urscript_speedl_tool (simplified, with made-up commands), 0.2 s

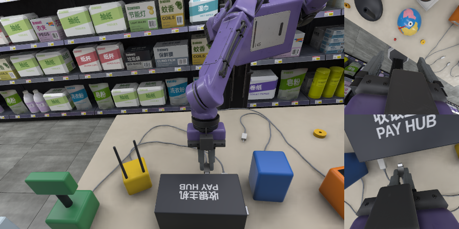R 48 427 355, -2 98 -19, -100 0 10, 15. L 613 155 525, 0 100 0, -94 0 -34, 94. Base. Camera 478, -7 57 82, 99 12 0

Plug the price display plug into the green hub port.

right: speedl(in_tool([0.026, -0.002, 0.017, 0.00, 0.00, 0.00]), a=5)
right: rq_move(254)
left: speedl(in_tool([0.000, 0.000, 0.000, 0.00, 0.00, 0.00]), a=5)
left: rq_move(0)
set_base([0.000, 0.000, 0.00])
